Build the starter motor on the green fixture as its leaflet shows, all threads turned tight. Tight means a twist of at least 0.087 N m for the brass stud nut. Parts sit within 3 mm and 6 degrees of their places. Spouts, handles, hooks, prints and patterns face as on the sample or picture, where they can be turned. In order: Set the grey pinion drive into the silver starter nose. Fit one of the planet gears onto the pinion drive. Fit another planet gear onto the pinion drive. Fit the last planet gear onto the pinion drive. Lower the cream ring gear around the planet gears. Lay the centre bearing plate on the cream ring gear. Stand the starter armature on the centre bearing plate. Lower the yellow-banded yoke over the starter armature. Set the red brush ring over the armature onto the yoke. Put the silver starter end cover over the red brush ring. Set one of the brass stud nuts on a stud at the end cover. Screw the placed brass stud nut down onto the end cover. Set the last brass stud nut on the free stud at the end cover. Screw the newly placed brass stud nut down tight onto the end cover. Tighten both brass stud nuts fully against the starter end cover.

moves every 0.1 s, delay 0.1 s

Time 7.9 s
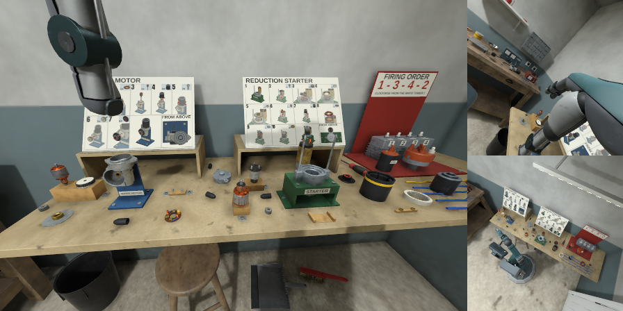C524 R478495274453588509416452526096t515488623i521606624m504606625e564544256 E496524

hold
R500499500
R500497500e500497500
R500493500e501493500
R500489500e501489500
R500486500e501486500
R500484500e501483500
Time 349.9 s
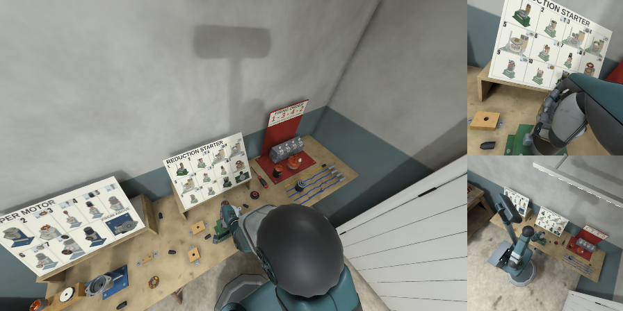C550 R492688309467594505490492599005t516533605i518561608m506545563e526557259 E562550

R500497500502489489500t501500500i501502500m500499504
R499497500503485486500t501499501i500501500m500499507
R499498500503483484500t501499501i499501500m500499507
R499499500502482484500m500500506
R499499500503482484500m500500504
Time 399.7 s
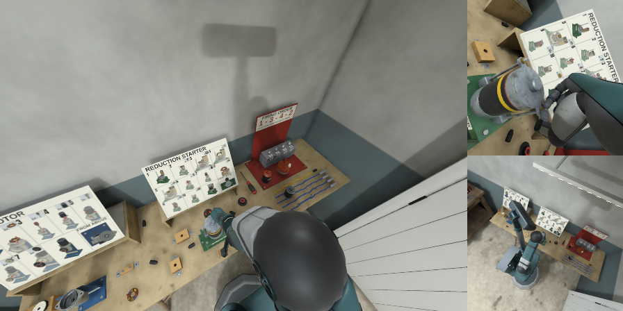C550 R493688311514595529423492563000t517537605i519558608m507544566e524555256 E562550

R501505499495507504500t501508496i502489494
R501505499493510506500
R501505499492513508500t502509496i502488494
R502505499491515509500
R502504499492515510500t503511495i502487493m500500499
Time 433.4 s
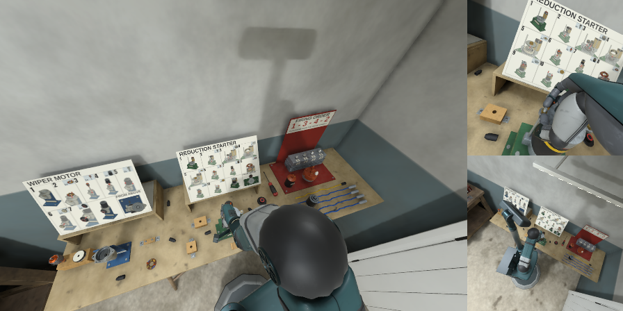C550 R493687310468595504489493599007t514532606i519562608m506545563e527556258 E562550

R499497500502485486500t502499500m500500506
R499498500502483484500t502499500m500500506
R499499500503482484500i500500499m500500505
R499499500503481485500m500499505
R499500500504481485500
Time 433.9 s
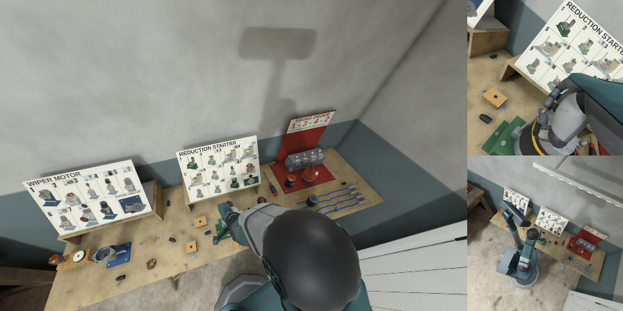C550 R494687310492600503460494591007t517532606i518563608m506544571e527554256 E562550

R499500500505481486500
R499500500505482488500
R500499500504485490500
R500499500503489493500
R500500500503492495500
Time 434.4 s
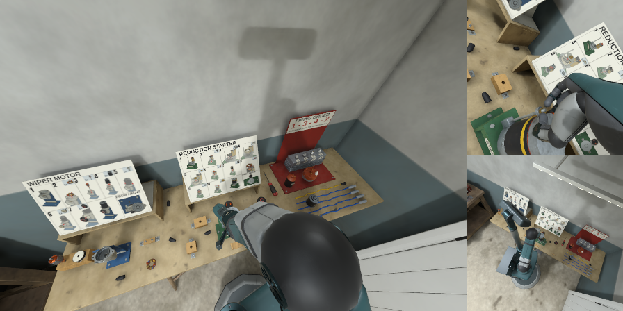C550 R494686311513599512433500575007t517532606i518563607m506544574e527553255 E562550

hold
R500500499
hold
hold
R500500500502498500500
R500500500504497499500
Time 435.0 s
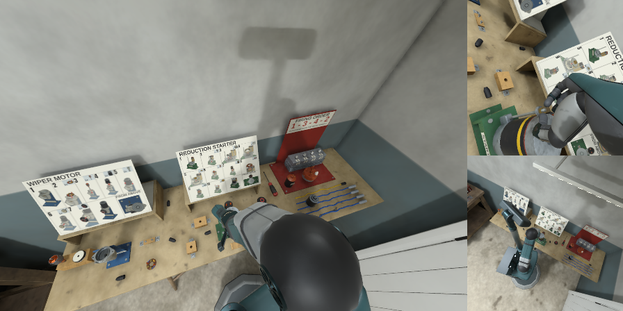C550 R494686311515598515429500571007t517532606i518563607m506544574e526553255 E562550

R500501499506495499500
R500501499508494499500
R500502500508495499500
R500503500506496500500
hold
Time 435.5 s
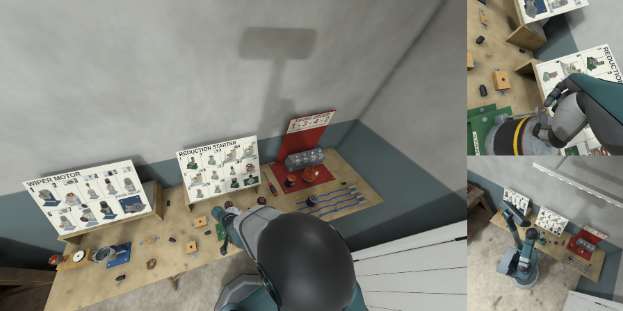C550 R494687311515595527423493564007t517532606i518563607m506544574e525555256 E562550

R500500500501499500500
hold
hold
Rt501504500i500495500
hold
Ri500495500
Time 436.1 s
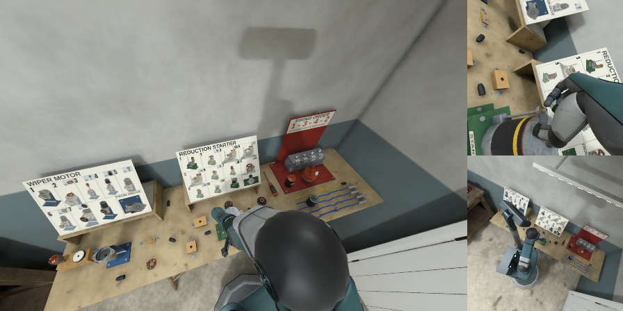C550 R494687311514595529423492563004t517533606i518561608m506544574e525555256 E562550

Rt500502500i500495500
Ri501495500
Rt500502501i500501500
Rt500498500i500499499
Rt501501498i501496497m500500499
Rm500500497
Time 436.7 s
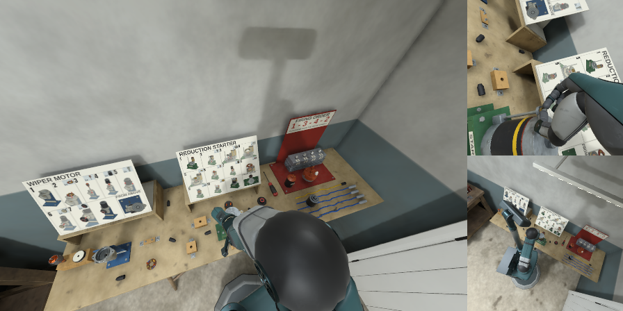C550 R494687311514595529423492563000t518536606i518558608m506544574e525555256 E562550

Rt500503498i501494497
Rt500503499i501494498m500500497
Rt500504499i501493497m500500497
Rt500505498m500500497
R501501498500500500500i501492496m500500497
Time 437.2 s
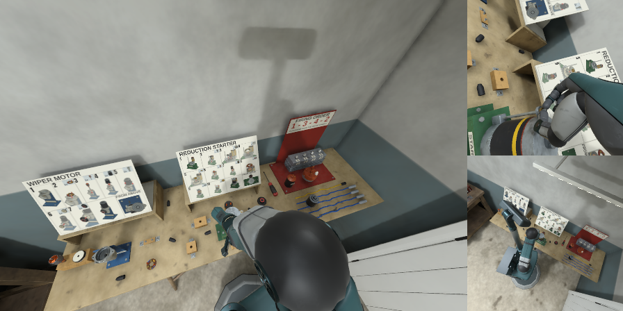C550 R494687311514595529423492563000t518536605i519557608m507544569e525555256 E562550

R501503499t500506497
R501505499i502491495
R501505499498502501500t501507497
R501505499497504503500i502490495
R501505499495508505500t501508496i502489494
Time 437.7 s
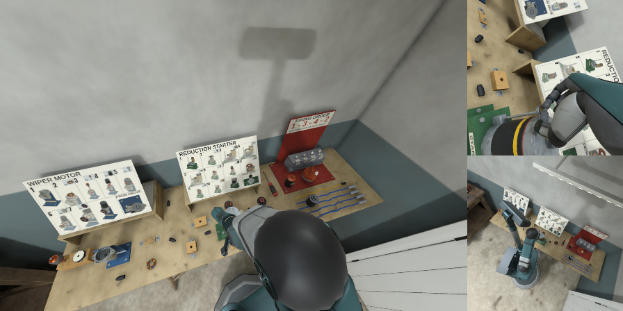C550 R494687311513595527425492565000t518536605i519557608m507544567e525555256 E562550

R502505499493510506500
R502504499492513508500
R502504498492514509500t502510495i501488493m500500499
R501504498492515510500
R501504498492515510500t503511495i501487492m500501499
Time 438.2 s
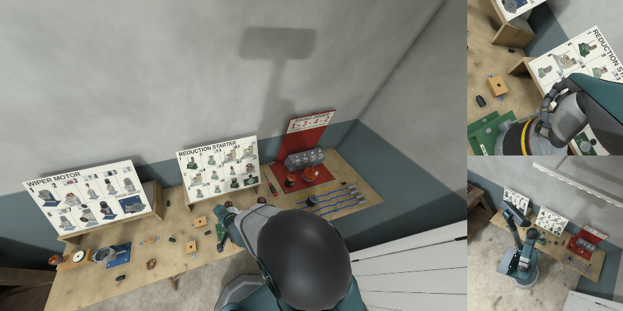C550 R493688311503599513442491581000t516536605i522557608m507544566e526555256 E562550

R501504498493515511500
R501504498494516511500t505512494i501486491m500500499
R502504498494516512500
R502504498495515512500t505513493i503485490m500500499
R502504498496515512500
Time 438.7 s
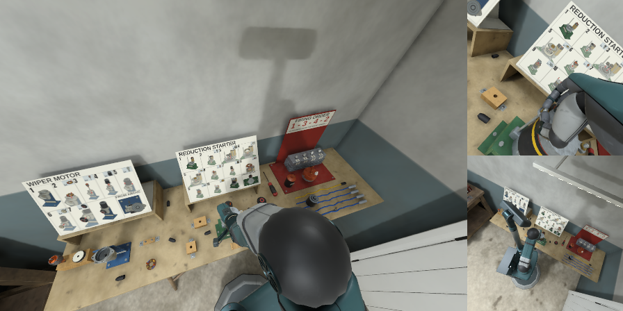C550 R493688310485599504468491594000t515536605i519557608m507544565e526555257 E562550

R502504498496515512500t505514492i503484489m500501499
R501504498496514512500
R501504498497512511500t506515492i503483489m500500499
R500503498499509508500
R500503498499506506500
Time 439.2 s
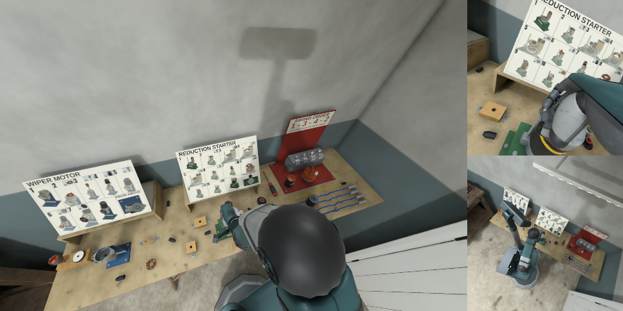C550 R492688310466594505491492599000t515536605i518558609m507545564e526557259 E562550

hold
R501503499
hold
hold
R500501499t504508496i502491495
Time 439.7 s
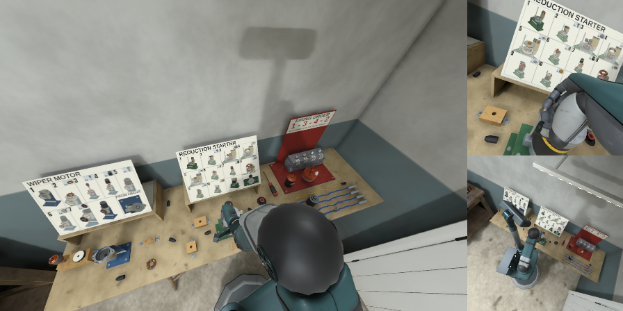C550 R493688310464593505494492599000t515536605i518558609m507545563e526557259 E562550

R500499498t499500500i500499500
Rt500498500i500502500
R500499499t499495502i499504500
R501499499500498498500t500496500
R501499500501496495500
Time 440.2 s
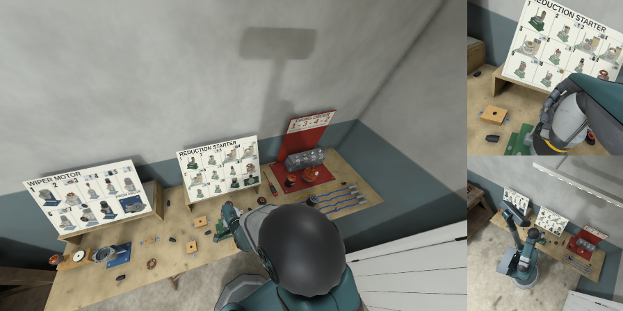C550 R493688310465594505493492599005t515533606i518561609m507545563e527557259 E562550

R500498501501492492500t501499499i500502499m500499504
R499497500502489489500t502499501m500500506
R499497500502485486500m500500506
R500498500502483484500m500500506
R499499501502482484500m500499505
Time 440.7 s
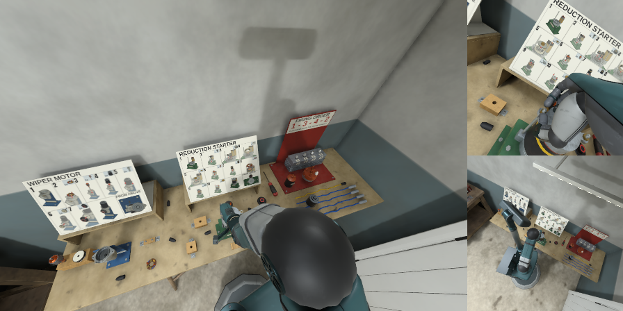C550 R493687310484599502470493595007t517532606i518563608m507544571e527554256 E562550

R499499501503481485500t501500500
R499499500504481485500i500499500
R499499499505481486500
R499500499505482488500
R499500500504485490500
